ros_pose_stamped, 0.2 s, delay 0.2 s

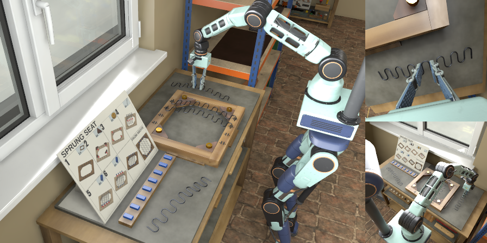R 628 -123 56, 0 0 -100, 100 -1 0, 25. Base. Camera 125 1468 1070, 27 -75 -60, -93 -38 5
pose: {position: {x: 0.6282, y: -0.1231, z: 0.0562}, orientation: {x: -0.710, y: -0.705, z: 0.000, w: 0.002}}
gripper: {position: 0.0254}
base: {forward: 0.0000, left: 0.0000, turn_left: 0.000}

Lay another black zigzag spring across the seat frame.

pose: {position: {x: 0.6250, y: -0.0939, z: 0.1142}, orientation: {x: -0.710, y: -0.705, z: 0.000, w: 0.001}}
gripper: {position: 0.0178}
base: {forward: 0.0000, left: 0.0001, turn_left: 0.000}
